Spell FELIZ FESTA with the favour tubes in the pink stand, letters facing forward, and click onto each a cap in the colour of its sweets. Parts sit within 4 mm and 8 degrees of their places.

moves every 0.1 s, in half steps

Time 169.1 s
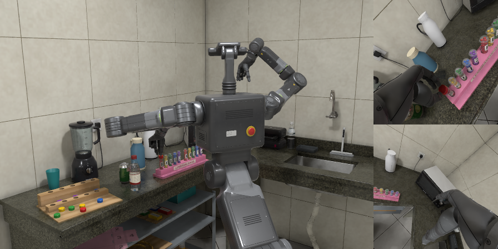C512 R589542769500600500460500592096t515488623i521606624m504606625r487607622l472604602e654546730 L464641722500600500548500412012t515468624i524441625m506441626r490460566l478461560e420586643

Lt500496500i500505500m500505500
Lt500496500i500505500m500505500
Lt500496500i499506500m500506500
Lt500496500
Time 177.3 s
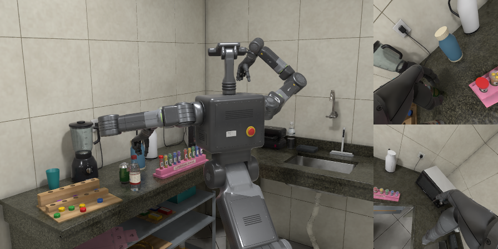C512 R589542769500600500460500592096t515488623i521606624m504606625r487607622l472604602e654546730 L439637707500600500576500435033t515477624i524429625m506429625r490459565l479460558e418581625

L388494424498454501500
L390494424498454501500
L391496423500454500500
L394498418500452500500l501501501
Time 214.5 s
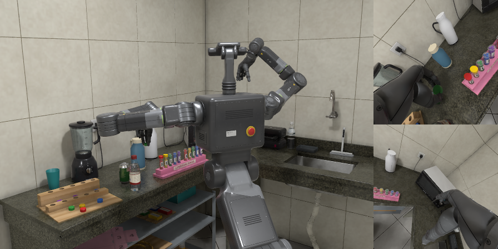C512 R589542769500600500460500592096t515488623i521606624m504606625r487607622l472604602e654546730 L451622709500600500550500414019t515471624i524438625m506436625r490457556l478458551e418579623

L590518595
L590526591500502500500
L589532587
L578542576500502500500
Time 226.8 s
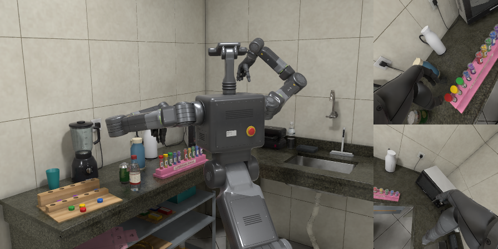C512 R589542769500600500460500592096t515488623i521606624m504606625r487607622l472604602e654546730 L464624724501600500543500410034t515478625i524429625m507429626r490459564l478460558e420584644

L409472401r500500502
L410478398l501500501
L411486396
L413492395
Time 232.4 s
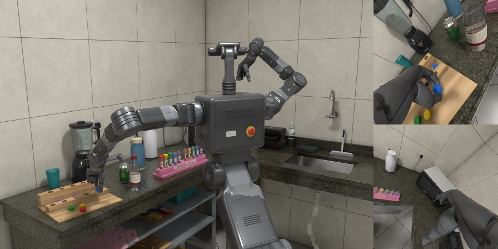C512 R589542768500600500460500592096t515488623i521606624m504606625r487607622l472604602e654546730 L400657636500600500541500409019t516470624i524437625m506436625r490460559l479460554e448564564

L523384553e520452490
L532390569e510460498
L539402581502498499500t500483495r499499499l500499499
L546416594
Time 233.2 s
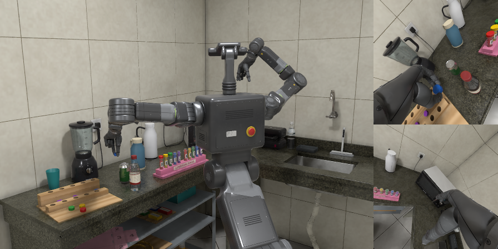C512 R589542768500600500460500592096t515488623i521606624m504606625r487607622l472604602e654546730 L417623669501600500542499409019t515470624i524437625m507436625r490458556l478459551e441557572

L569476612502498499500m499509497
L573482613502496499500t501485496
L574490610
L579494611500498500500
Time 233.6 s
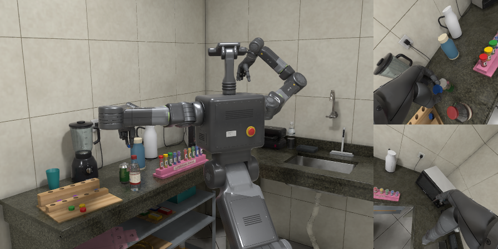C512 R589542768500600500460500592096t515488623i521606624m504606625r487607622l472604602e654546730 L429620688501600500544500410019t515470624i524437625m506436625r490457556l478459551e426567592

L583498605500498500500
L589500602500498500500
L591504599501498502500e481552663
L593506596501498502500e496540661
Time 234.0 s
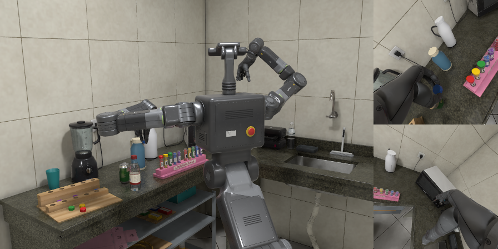C512 R589542769500600500460500592096t515488623i521606624m504606625r487607622l472604602e654546730 L448620712501600500545500411019t515470624i524437625m506436625r490457556l478459551e418579622

L596508593500498500500
L599514590500498500500
L599520585500498500500
L600528583
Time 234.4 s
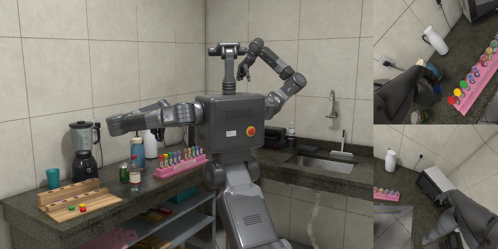C512 R589542769500600500460500592096t515488623i521606624m504606625r487607622l472604602e654546730 L467623730500600500547500412019t515470624i524437625m506436625r490457556l478459551e423586653

L592538573500498500500
L578550561e555532588
L556552542e539524555
L530548522e523522525
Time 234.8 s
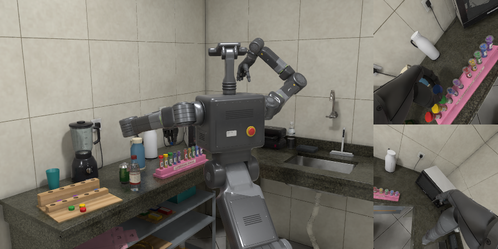C512 R589542769500600500460500592096t515488623i521606624m504606625r487607622l472604602e654546730 L484632743500600499548499412019t515470624i524437625m506436625r490457556l478459551e433592672

L511534506
L502516499502500499500
hold
hold
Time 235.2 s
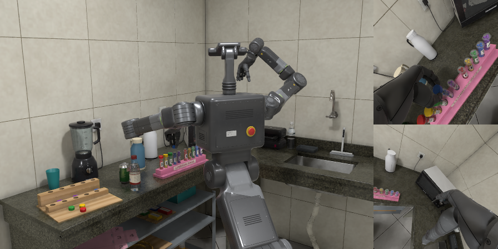C512 R589542769500600500460500592096t515488623i521606624m504606625r487607622l472604602e654546730 L485637744500600500548500412019t515470624i524437625m506436625r490457556l478459551e435595673

hold
hold
hold
L497498493
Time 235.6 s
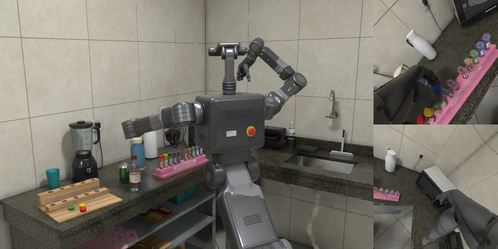C512 R589542769500600500460500592096t515488623i521606624m504606625r487607622l472604602e654546730 L485636744500600500548500412019t515470624i524437625m506436625r490457556l478459551e435595673

hold
hold
hold
L499510498
L498524501
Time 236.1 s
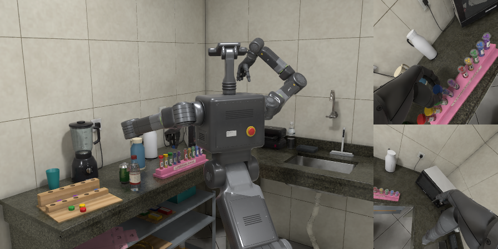C512 R589542769500600500460500592096t515488623i521606624m504606625r487607622l472604602e654546730 L485637744500600500548500412019t515470624i524437625m506436625r490457556l478459551e435595672

L498530501
L499526498
L499522498
L499518498
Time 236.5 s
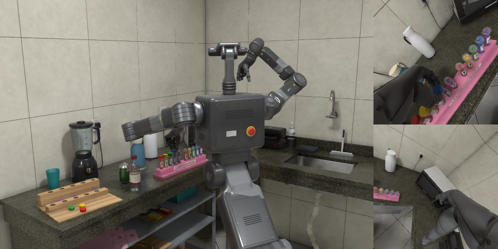C512 R589542769500600500460500592096t515488623i521606624m504606625r487607622l472604602e654546730 L485643744500600500548500412019t515470624i524437625m506436625r490457556l478459551e435598671

L499512498
hold
hold
hold
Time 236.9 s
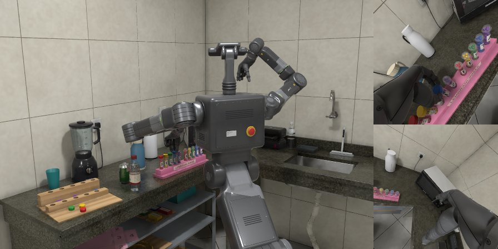C512 R589542769500600500460500592096t515488623i521606624m504606625r487607622l472604602e654546730 L485645744500600500548500412019t515470624i524437625m506436625r490457556l478459551e435599671

hold
L499498496503500501500t500493498i499503499m500504498
L499500496t501500500i500501500m500501500
Lt500501500i500499500m500499500
L499500498t500501500i500498500m500498500
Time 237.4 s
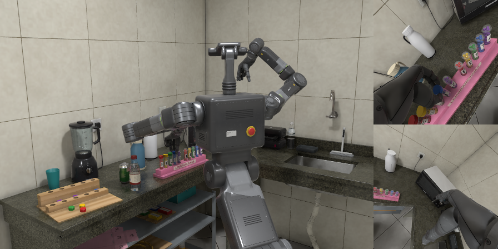C512 R589542769500600500460500592096t515488623i521606624m504606625r487607622l472604602e654546730 L485645744500600501548501412021t515472624i524436625m506435626r490457556l478459551e435599671

Lt500501500i500497500m500498500
L497496499t500502500i500497500m500497500
L491482495t500502500
L486468493t500502500m500498500r500501502l500501501
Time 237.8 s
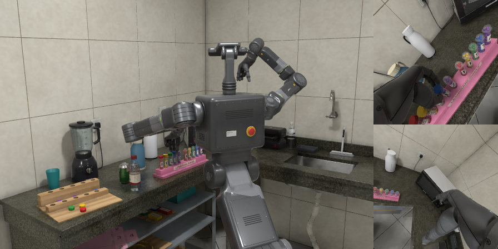C512 R589542769500600500460500592096t515488623i521606624m504606625r487607622l472604602e654546730 L485645744500600501548501412026t515474624i524433625m506433625r490457556l478459551e435599670

L488472492i500499500r500502506l501502505
L492486497t500501500r500501505l501501504
L497496497i500499501r500501503l501502504
Lr500500502l500501504
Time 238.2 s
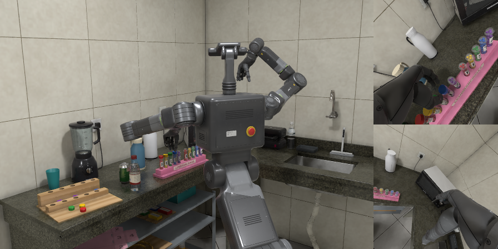C512 R589542769500600500460500592096t515488623i521606624m504606625r487607622l472604602e654546730 L483640743500600501548501412028t515475624i524432625m506431626r490459561l479460555e434597670

Li500499500r500500502
Lt500495500i500505500m501505500r500501505l500500503
Li500506500r500501504
Lt500495500m500506500
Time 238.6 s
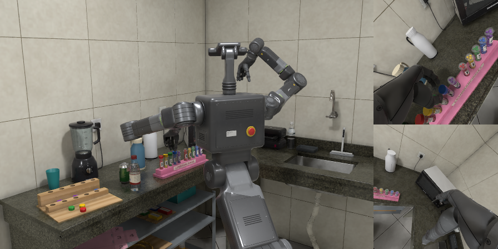C512 R589542769500600500460500592096t515488623i521606624m504606625r487607622l472604602e654546730 L483641743500600501548501412022t515472624i524435626m507435626r490460566l478461559e434597670

Lt500496500i500506500m500506500
Lt500496500i500506500m500506500
Lt500496500i500506500m500506500
Lt500496500i500506500m500506500
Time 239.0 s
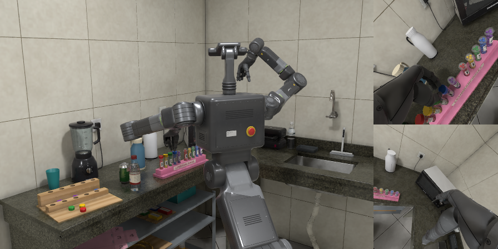C512 R589542769500600500460500592096t515488623i521606624m504606625r487607622l472604602e654546730 L483641743500600501548501412010t515467624i524442626m506442626r490460566l478461559e434597670

Lt500496500i500506500m500506500
Lt500496500i500506499m500506499
Lt500496500
L499502498t500495500i500502500m500502500
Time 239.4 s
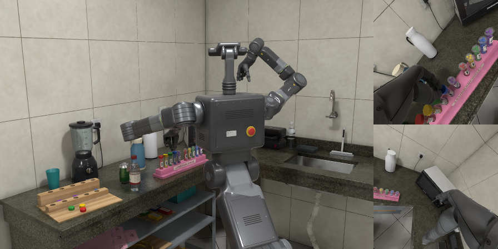C512 R589542769500600500460500592096t515488623i521606624m504606625r487607622l472604602e654546730 L483641743500600501548501412000t515462624i524449625m506449625r490460566l478461559e434597670

L497508499497500499500t500495500
L499516498t500499500m500501500
L499520496t501491497i498505498m499505498r500500499l501499499
L499528492t502483493i497509496m499508495r500500497l501499498
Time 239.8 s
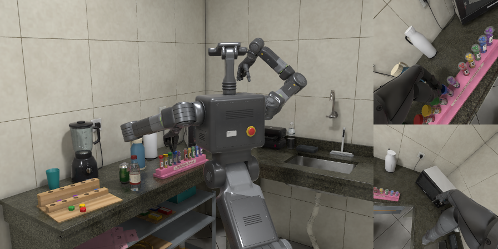C512 R589542769500600500460500592096t515488623i521606624m504606625r487607622l472604602e654546730 L483642744500600500548500412000t515460624i524450626m506450625r490460566l478461559e434598670

L496532491t504470485i496514493m498513491l501500497
L496534491t504471485i496513493m499513491r500500497l501500497
Li496512494m498513493r500500497
Lt504474487i495510495r500500497l501500498
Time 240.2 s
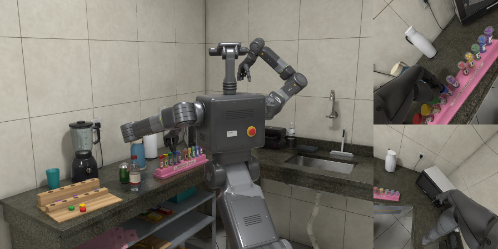C512 R590542768500600500460500592096t515488623i521606624m504606625r487607622l472604602e654546730 L483642743500600502548501412000t515453622i525455623m506451624r490460562l479461556e434598669

Lr500500497l500500498
Lr500500497l500500498
hold
L497512499t503486493i499502498m499506495r500499500e501496504
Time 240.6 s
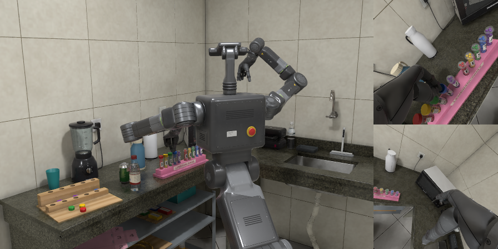C512 R590542768500600500460500592096t515488623i521606624m504606625r487607622l472604602e654546730 L483642743500600501548501412000t514452622i522455623m506451624r490460559l479461553e434598669

L499494503t502506500i502488502m500491500r500500503l500500502e502488510
L503488507t501521502i501478502m500484501r500501504l500500505e505490513
L509490507t501523503i501484501m501481501e508496514
L508492503t500520503i500486501r500500502l500500503
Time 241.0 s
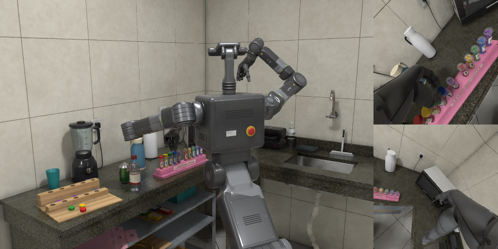C512 R589542769500600500460500592096t515488623i521606624m504606625r487607622l472604602e654546730 L484641744500600499548499412016t515468623i524437625m506436625r490461563l479461557e435597671

Lm500494500r500500502l500500502
L501496497
Lr500500502
Lr500499501
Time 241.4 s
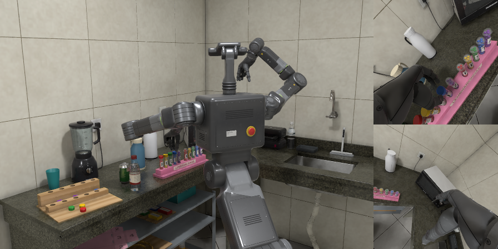C512 R589542769500600500460500592096t515488623i521606624m504606625r487607622l472604602e654546730 L484641744500600500548500412032t515477624i524430626m506430625r490461565l478461559e435597671

hold
Lr500499501
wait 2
L497510499
L497520499503500501500
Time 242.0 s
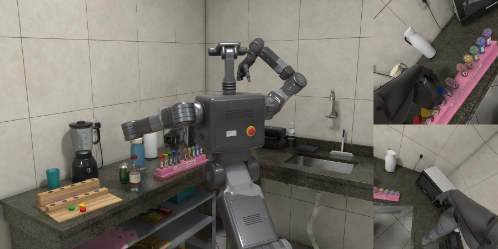C512 R589542769500600500460500592096t515488623i521606624m504606625r487607622l472604602e654546730 L484641744500600500548500412032t515477624i524430626m506430625r491460566l479461559e435597671

L499522498
L499516498
L499510498
hold
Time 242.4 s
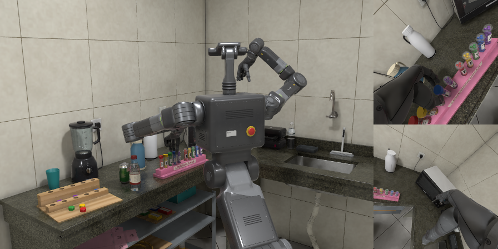C512 R589542769500600500460500592096t515488623i521606624m504606625r487607622l472604602e654546730 L484645744500600501548501412032t515477624i524430626m506430625r491460566l479461559e435599671

hold
hold
Lt500494500i500506500m500505500
hold
Lt500495500i500506500m500505500
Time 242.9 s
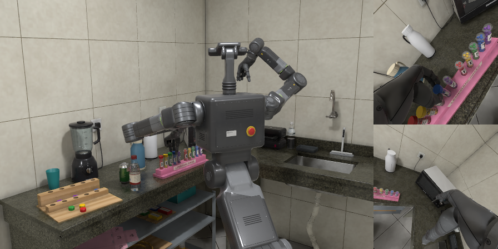C512 R589542769500600500460500592096t515488623i521606624m504606625r487607622l472604602e654546730 L484646744500600501548501412023t515472625i524435626m506434625r491460566l479461559e435599671

Lt500499500i500502500m501500500
Lt501491497i499505498m500503498r500500499l500500499
Lt502482494i498509497m500507497r500500497l501500497
L499494496t502482494m499508497
L499488496499500498500t501483495i499510497r500500497l501499497
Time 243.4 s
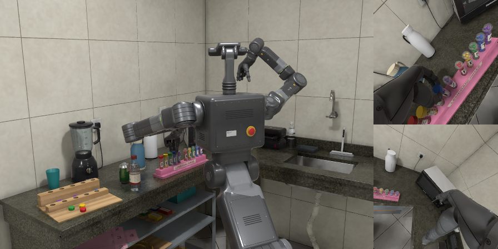C512 R589542769500600500460500592096t515488623i521606624m504606625r487607622l472604602e654546730 L484645744500600501548501412019t515470624i524436625m506436624r491460564l479461557e435599671

L499484496t501487496i499509497m500506498r499500497l501500498
L499484498l500500498
L499486498r500500497l500500498
Li499507498m500505498l500500498
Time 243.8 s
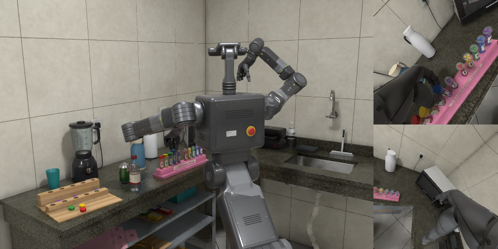C512 R589542769500600500460500592096t515488623i521606624m504606625r487607622l472604602e654546730 L484643744500600500548500412019t515470624i524437625m506436624r490460561l479460554e435598671

Lr500499497l500499498
hold
hold
L499500498498496501500t501487496r500499498l500499499
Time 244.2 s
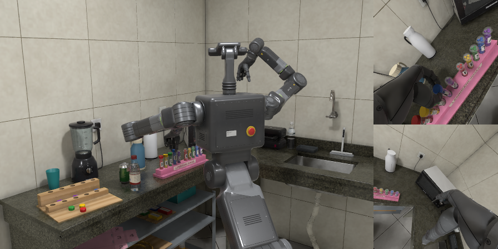C512 R589542769500600500460500592096t515488623i521606624m504606625r487607622l472604602e654546730 L484642744500600500548500412019t515470624i524436625m506436624r490459558l479459552e435598671

L499502498498492501500
L499504498500490500500
L499506498500492500500t501487497r499499499l500499499
L499506496500492500500
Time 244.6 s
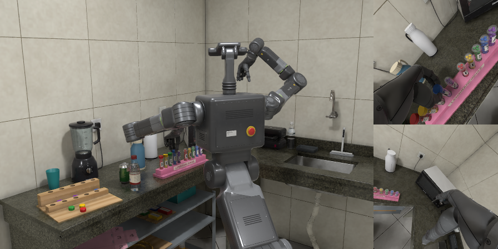C512 R589542769500600500460500592096t515488623i521606624m504606625r487607622l472604602e654546730 L484644744500600499553499415019t515470624i524437625m506436624r490458556l478458551e436599672

L499504496500490500500
L499504498500490500500r500499500
L499504498501492502500t501488496
L499504498501492502500t501489497m500504499
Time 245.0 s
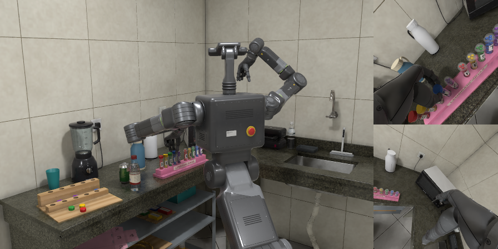C512 R589542769500600500460500592096t515488623i521606624m504606625r487607622l472604602e654546730 L484645744499600500558500419019t515470624i524437625m506436624r490457556l478458551e438600673

L499504498500490500500i498506498
L497504499500490500500
L497504499502492499500
hold
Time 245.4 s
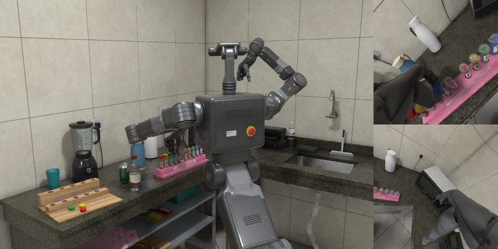C512 R589542769500600500460500592096t515488623i521606624m504606625r487607622l472604602e654546730 L484646744500600500563500422019t515470624i523436625m507435625r490457556l478458551e439601674

L499502496t501488496i499507498m499505498
Lt502486496i499508498m499506498
Lt502484495i499509498m500507498
Lt502481494i499510497m500508497
Lt501491498i499505499m500504499
L499504496t500501500i499500500m499500500
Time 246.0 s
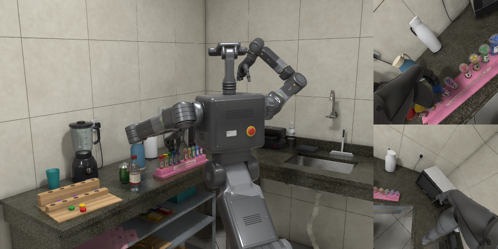C512 R589542769500600500460500592096t515488623i521606624m504606625r487607622l472604602e654546730 L484646744500600500563501423019t515470624i524437625m506436624r490457556l478458551e439601674

Li500499500m500499500
L499506496t500501500i500498500m500498500
Lt500501500i500497500m500497500
Lt500502500i500497500m500497500
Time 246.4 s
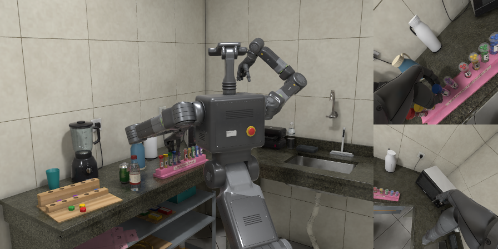C512 R589542769500600500460500592096t515488623i521606624m504606625r487607622l472604602e654546730 L484647744500600500563500423023t514472624i524434625m506434625r490457556l478458551e439602674

L499488498t500504500i500496500m500496500
L499474498499500498500r500502503l501502502e497482508
L496458495t501503500i500497500r500503504l500501502
L489448489500504500500r500502506l500501504
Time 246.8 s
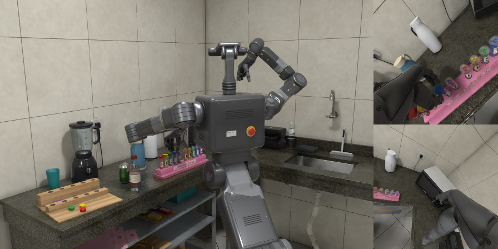C512 R589542769500600500460500592096t515488623i521606624m504606625r487607622l472604602e654546730 L484643744500600500563499423031t514476624i524430625m506430625r490459559l478459552e438599674

L477450475500512500500m500499501l500501503
L461462455500520500500l501502505
L448482441500526500500r500500502
L448502439500526500500r500500502l501501503
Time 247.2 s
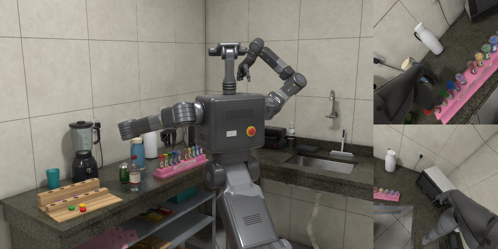C512 R589542769500600500460500592096t515488623i521606624m504606625r487607622l472604602e654546730 L478635737500600500553500416033t515477624i524429625m506429626r490460563l479461558e430595665

L458516450500522500500r500500502
L477522470500514500500r500500502l500500501
L490520487
L497512497
